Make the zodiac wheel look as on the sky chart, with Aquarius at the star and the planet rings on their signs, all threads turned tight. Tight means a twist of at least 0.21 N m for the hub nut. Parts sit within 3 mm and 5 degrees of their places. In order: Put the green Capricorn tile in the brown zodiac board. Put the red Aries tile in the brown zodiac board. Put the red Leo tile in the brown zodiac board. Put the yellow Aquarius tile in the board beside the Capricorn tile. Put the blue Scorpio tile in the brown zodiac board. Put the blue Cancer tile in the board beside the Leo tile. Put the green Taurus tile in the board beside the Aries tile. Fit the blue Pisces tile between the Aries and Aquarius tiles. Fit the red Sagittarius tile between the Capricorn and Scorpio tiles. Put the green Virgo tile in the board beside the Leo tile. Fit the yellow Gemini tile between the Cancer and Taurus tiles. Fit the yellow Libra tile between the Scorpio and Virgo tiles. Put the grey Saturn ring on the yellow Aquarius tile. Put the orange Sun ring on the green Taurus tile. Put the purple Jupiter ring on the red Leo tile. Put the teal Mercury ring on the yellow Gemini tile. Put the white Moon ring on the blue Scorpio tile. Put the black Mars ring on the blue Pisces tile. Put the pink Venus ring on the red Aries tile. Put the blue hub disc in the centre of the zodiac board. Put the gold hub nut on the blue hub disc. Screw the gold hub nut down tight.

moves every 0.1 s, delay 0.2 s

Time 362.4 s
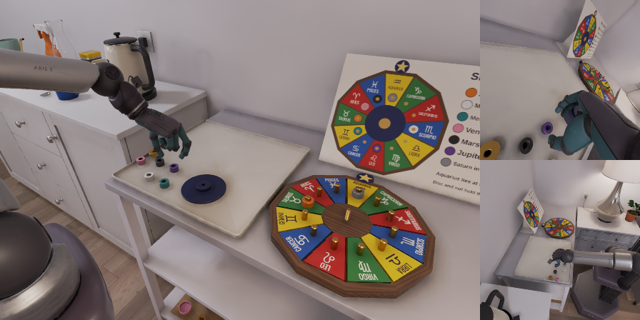C533 R450600414500600500600500497043t515518625i524576626m506575625r490540566l478539559e364518352

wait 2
R500508499t500506500i499494500m500495500
R499516499
R500522499t500506500i500494500m500495500
R500522499501500500500t500506500i500494500m500495500
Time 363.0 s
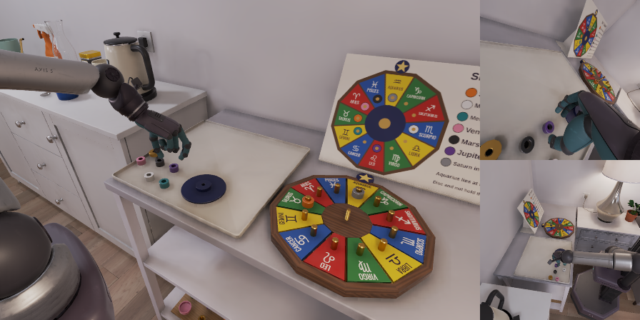C533 R450601414500600500600500497040t515519625i524575626m506574625r490540566l478539559e364519352

R500518499t500506500i500494500m500495500
R500513499t500506500i500494500m500495500
R500508499t500506500i500494500m500495500
Rt500501499i500499499m500495500
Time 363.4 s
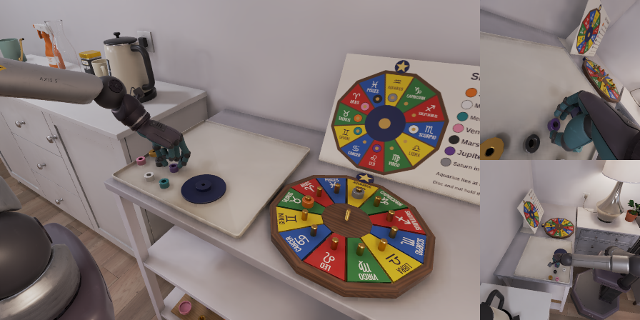C533 R450608414500600500600500497023t515528625i524565626m506566625r490540566l478539559e363521356

Rt500505498i499497499m500499499
Rt501508498i499497499m500498499r500500498l501500498
Rm500499499r500500497
Rr500500497l501500497
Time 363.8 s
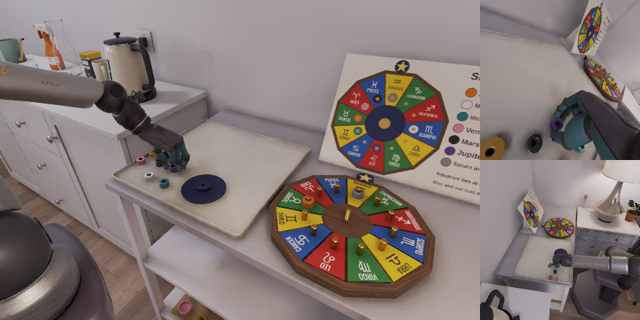C533 R450610414500600500600500498020t515529624i524564625m506564625r490540566l478539559e363522356

Rm500498499r500500497
Ri500496499r500500497l500500498
R501497499
R501490499t500506498r500501498l500501498
